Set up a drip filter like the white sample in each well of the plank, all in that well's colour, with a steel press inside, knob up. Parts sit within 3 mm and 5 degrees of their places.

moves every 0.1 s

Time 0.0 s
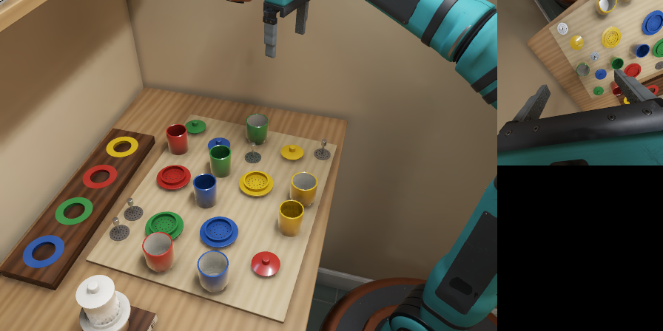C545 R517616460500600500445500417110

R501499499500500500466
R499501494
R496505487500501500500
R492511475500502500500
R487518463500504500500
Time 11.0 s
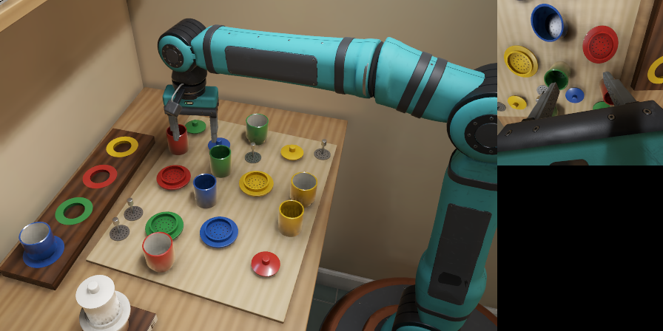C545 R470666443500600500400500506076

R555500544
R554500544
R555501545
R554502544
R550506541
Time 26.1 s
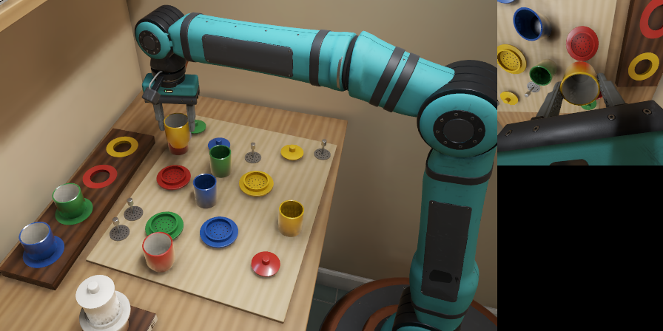C545 R457661444501600500400501506057

R435501526
R435502525
R435505525
R437510524
R445520522
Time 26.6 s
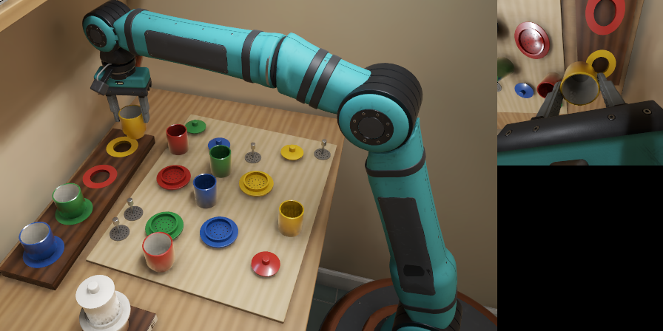C545 R429663454501600500400501506057

R456528518
R473530511
R487525505
R497514501
R500506500
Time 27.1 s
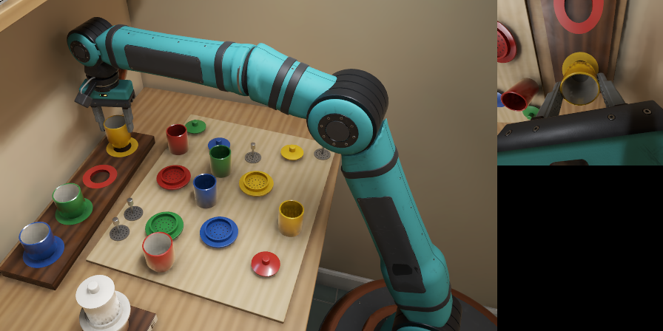C545 R417674459500600500400500506057

hold
hold
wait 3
R502498501
hold
hold
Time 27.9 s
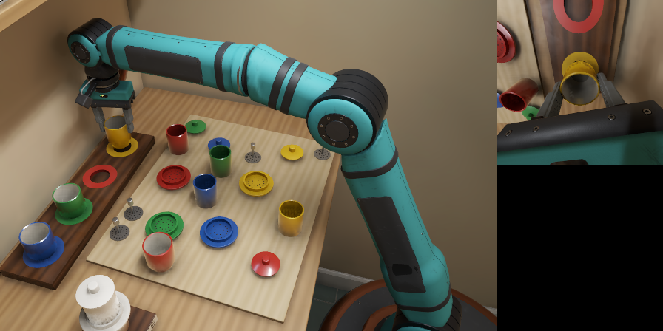C545 R417674459500600500400500506057

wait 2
R501502500
R502506500
R502510500
R502511500
R501509500
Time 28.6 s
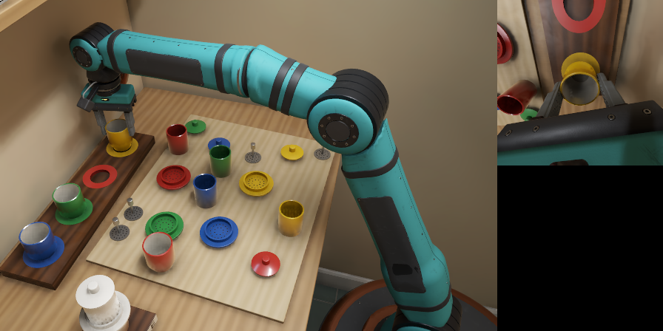C545 R417678459500600500400500506057

R501506500500500500519
R501502500
hold
R501499500
R501497500
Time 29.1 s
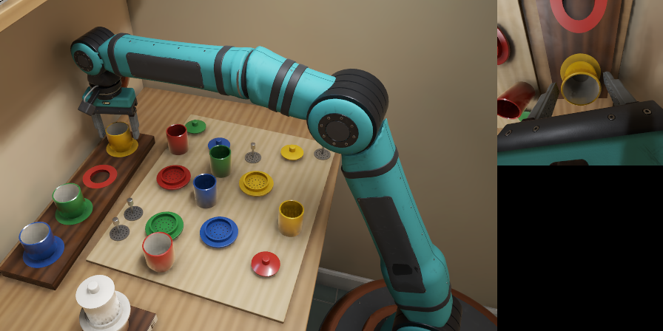C545 R417679459500600500400500506076

R501490500
R501480499
R503469496
R505464490
R512467474
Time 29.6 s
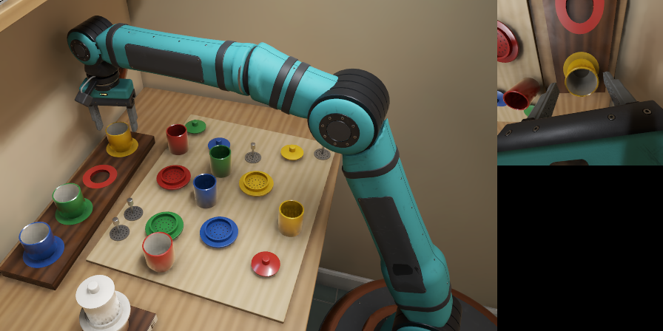C545 R417671458500600500400500506076

R519474458
R525484445
R528490439
R528497438
R528499437
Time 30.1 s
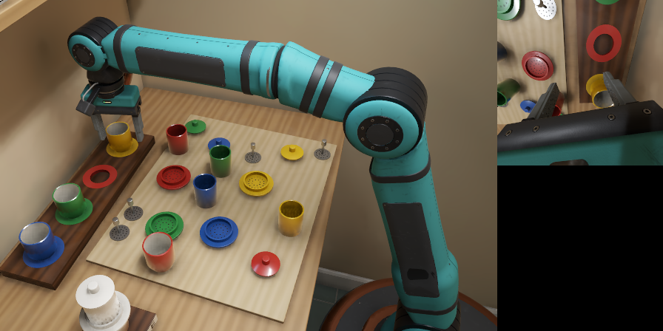C545 R426665439500600500400500506076

R528500437
R529501437
R529501437
R528501437
R528500437
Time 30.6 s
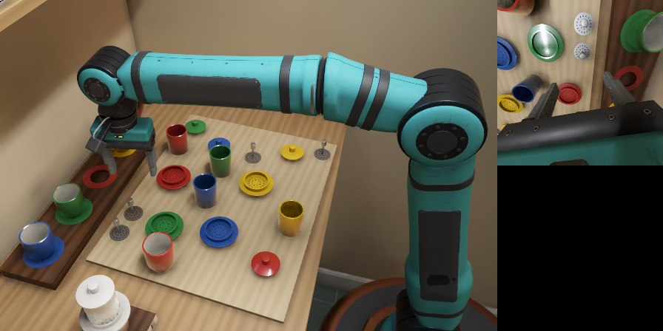C545 R438666413500600500400500506076

R528501437
R529501437
R528503438
R527506442
R523510450
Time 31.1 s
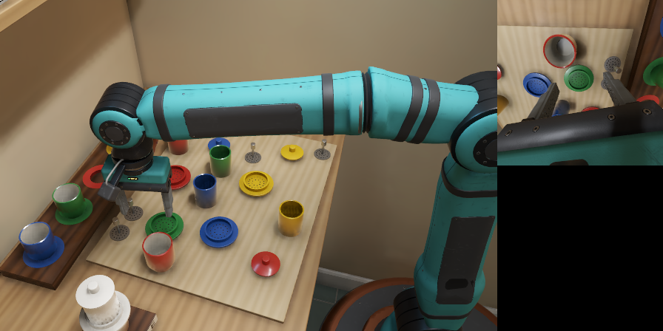C545 R451667384500600500400500506076

R517513464
R511514478
R506510489
hold
R502500499
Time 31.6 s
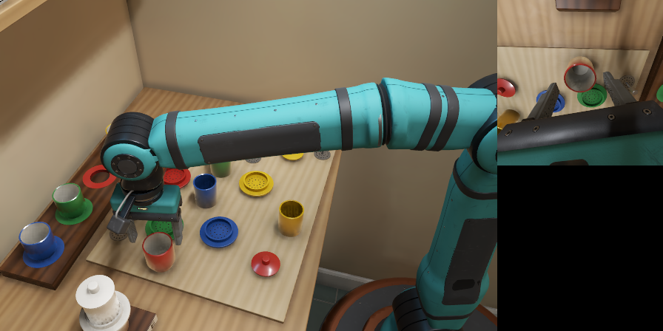C545 R455672374500600500400500506076

hold
hold
R501505501
R501513501
R501519501
R501520500
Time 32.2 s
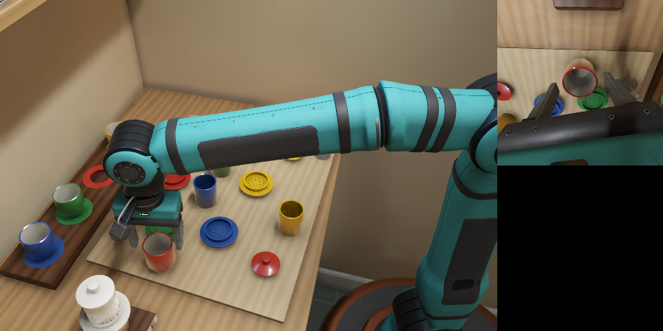C545 R455677374501600500400501506076

R501516500
R501511500
R501505500
hold
hold
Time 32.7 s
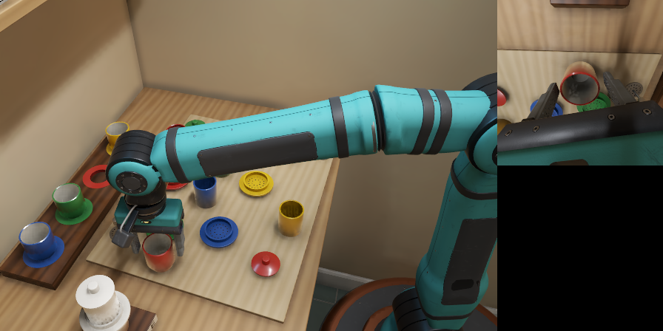C545 R455681374500600500400501506076

R501499500500500501475
hold
hold
hold
R502497501
R501490501500500500493
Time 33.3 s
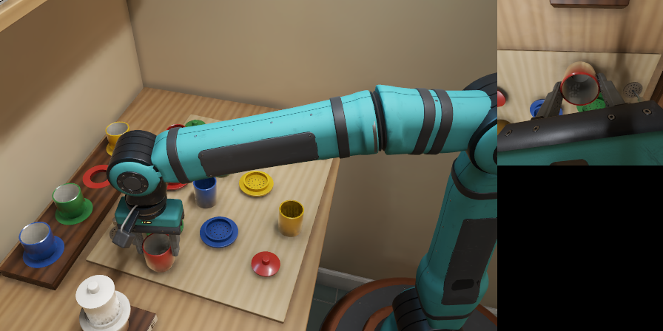C545 R455681374500600500400500506057

R500480503500500500504
R493466511
R486458521
R475461535
R467471545
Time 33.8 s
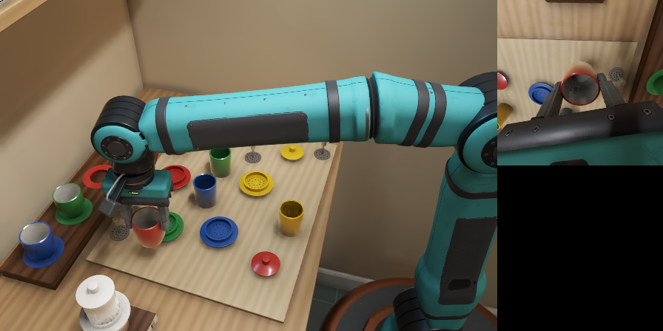C545 R451669379500600500400500506057

R462483552
R460491555
R460496555
R460498556
R460500556
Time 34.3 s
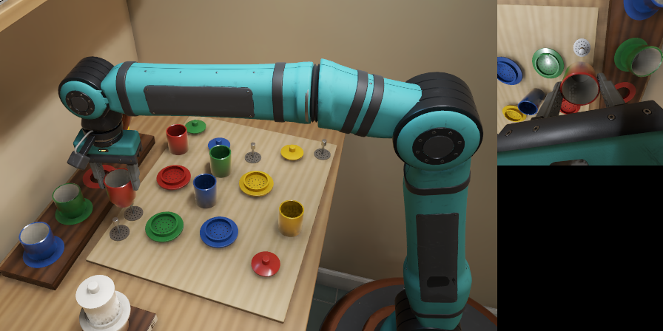C545 R431665404500600499400500506057

R459500556
R459502555
R460505554
R464512549
R470518542
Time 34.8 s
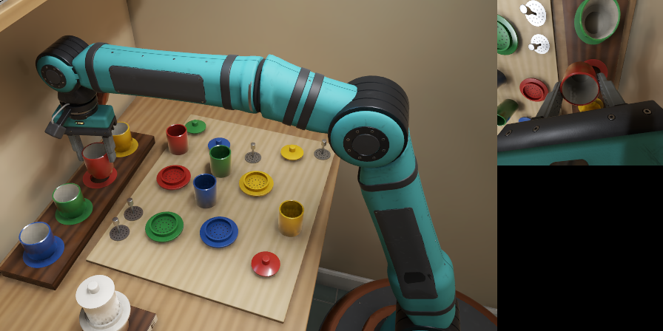C545 R414668426500600499400500506057

R480520529
R490519516
R497512506
hold
hold
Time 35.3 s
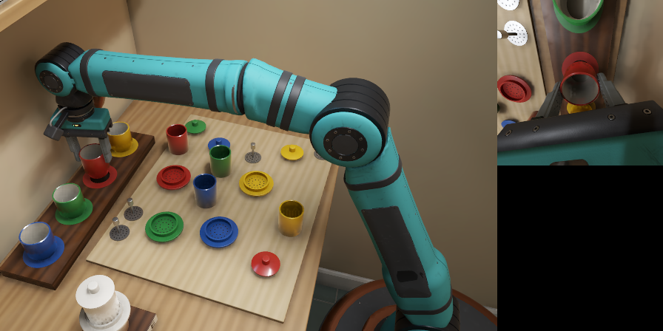C545 R409674432500600500400500506057

hold
R501503500
R501507500
R501511500
R502511500
R502509500
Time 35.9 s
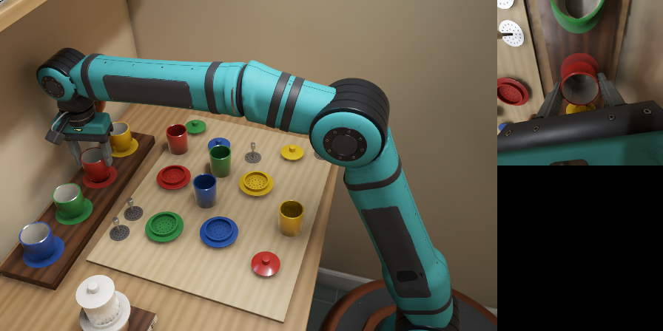C545 R409677432500600500400500506057

R502506501500500500519
hold
hold
hold
R501497500
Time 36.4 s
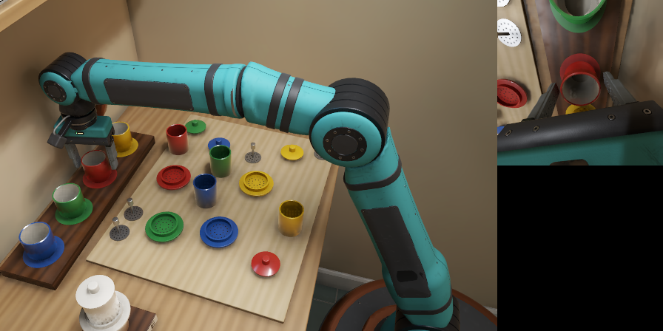C545 R409680432500600500400500506076

R501490500
R502481499
R504471498
R509465496
R522468489
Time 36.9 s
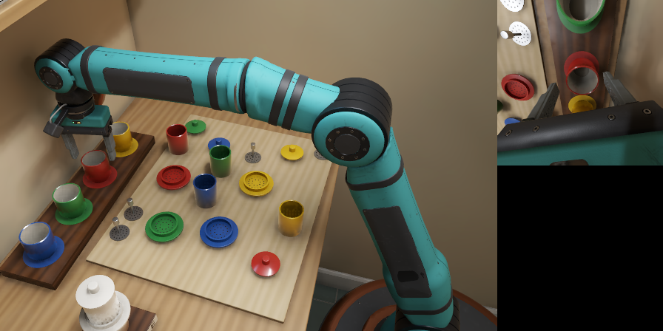C545 R410672431500600500400500506076

R537475480
R550486473
R556493469
R558499468
R559503468
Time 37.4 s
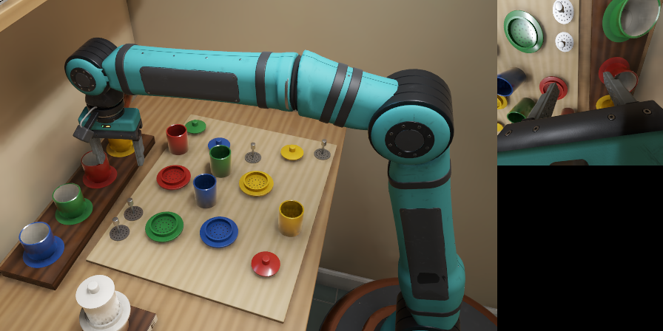C545 R432666420500600500400500506076

R559504468
R560504468
R559504468
R559504468
R558505468
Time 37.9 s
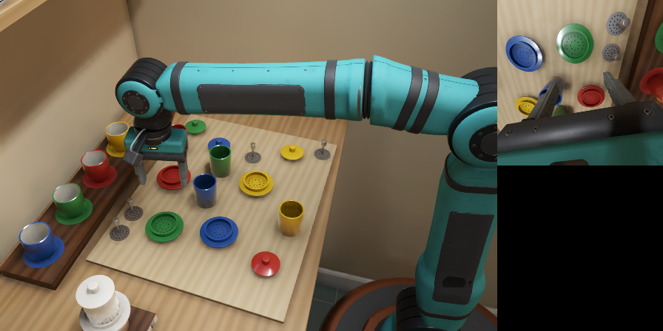C545 R454669408500600500400500506076

R558506468
R557511469
R555516470
R547525475
R536530481
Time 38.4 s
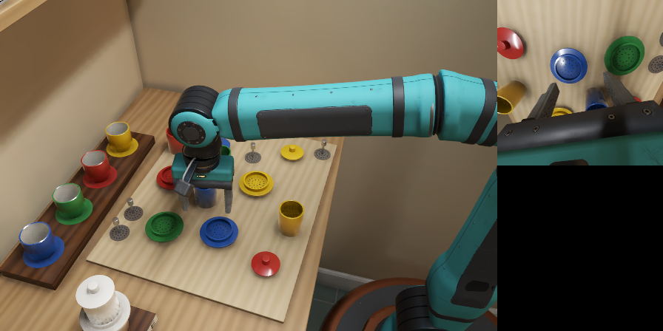C545 R477674395500600500400500506076

R522530489
R511524494
R505514498
R502506499
hold
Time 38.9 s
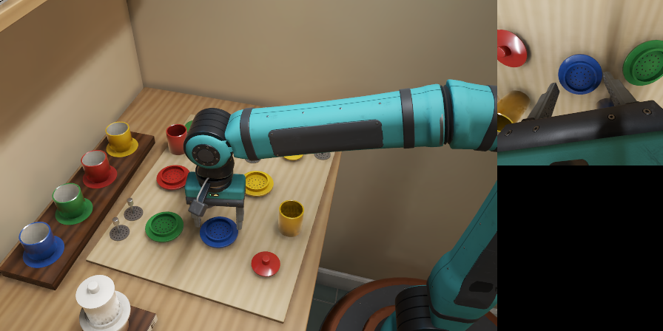C545 R483684393500600500400500506076

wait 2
R501501500
R501504499
R501507499
R501509499
R500508500
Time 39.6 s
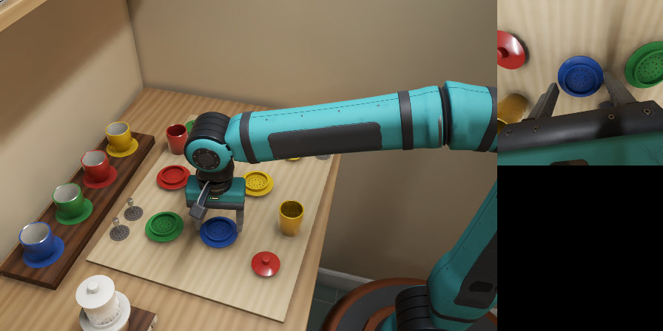C545 R483686392500600500400500506076

R501507500
R501504500
hold
hold
R501499500500500500477
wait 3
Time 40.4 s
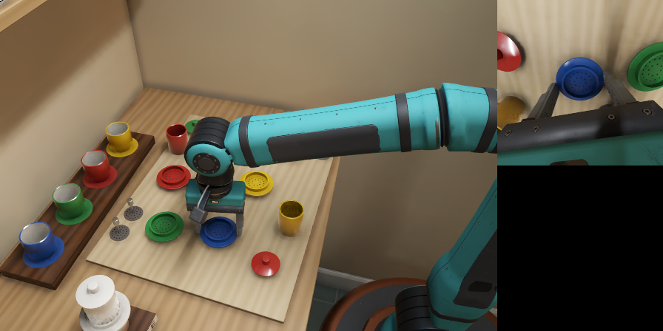C545 R483688393500600500400500506076

hold
hold
hold
hold
R501497500
R499490500500500500493
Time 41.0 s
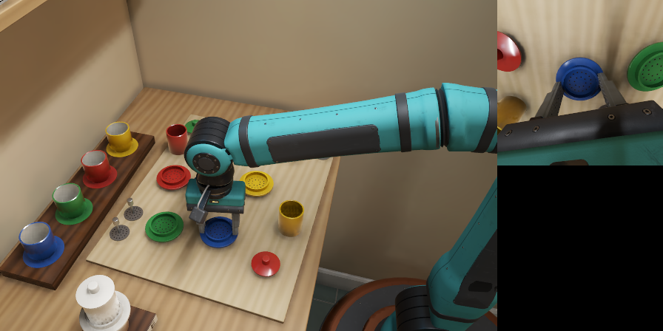C545 R483688393500600500400500506059

R495482499
R481473497
R465468494
R450470492
R441475491
